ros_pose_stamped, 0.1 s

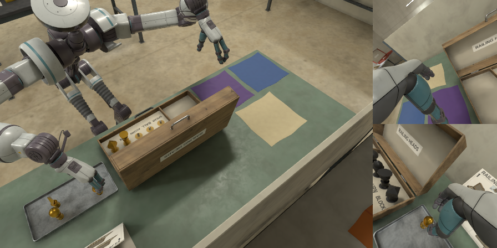R 752 -395 106, 0 0 -100, 96 26 0, 50, tips 21 23 153, 30 93 155, 6 93 154. L 752 369 308, 0 0 -100, -100 0 0, 119, tips 22 14 152, 30 -130 154, 6 -130 154. Base. Camera 1358 -429 1056, -43 43 -79, 74 67 -4
right_pose: {position: {x: 0.7521, y: -0.3948, z: 0.1061}, orientation: {x: 0.607, y: 0.795, z: 0.000, w: 0.001}}
right_gripper: {position: 0.0496}
right_thumb: {thumb_x: 0.0210, thumb_y: 0.0228, thumb_z: 0.1534}
right_index: {index_x: 0.0299, index_y: 0.0927, index_z: 0.1548}
right_middle: {middle_x: 0.0059, middle_y: 0.0929, middle_z: 0.1544}
left_pose: {position: {x: 0.7516, y: 0.3688, z: 0.3080}, orientation: {x: 0.707, y: -0.707, z: 0.000, w: 0.000}}
left_gripper: {position: 0.1190}
left_thumb: {thumb_x: 0.0215, thumb_y: 0.0137, thumb_z: 0.1519}
left_index: {index_x: 0.0299, index_y: -0.1296, index_z: 0.1536}
left_middle: {middle_x: 0.0058, middle_y: -0.1301, middle_z: 0.1545}
base: {forward: 0.0000, left: 0.0000, turn_left: 0.000}

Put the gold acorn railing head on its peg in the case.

right_pose: {position: {x: 0.7521, y: -0.3948, z: 0.0921}, orientation: {x: 0.607, y: 0.795, z: 0.001, w: 0.002}}
right_gripper: {position: 0.0499}
right_thumb: {thumb_x: 0.0212, thumb_y: 0.0225, thumb_z: 0.1534}
right_index: {index_x: 0.0298, index_y: 0.0928, index_z: 0.1548}
right_middle: {middle_x: 0.0059, middle_y: 0.0930, middle_z: 0.1543}
left_pose: {position: {x: 0.7515, y: 0.3688, z: 0.3081}, orientation: {x: 0.707, y: -0.707, z: 0.000, w: 0.000}}
base: {forward: 0.0000, left: -0.0001, turn_left: 0.000}
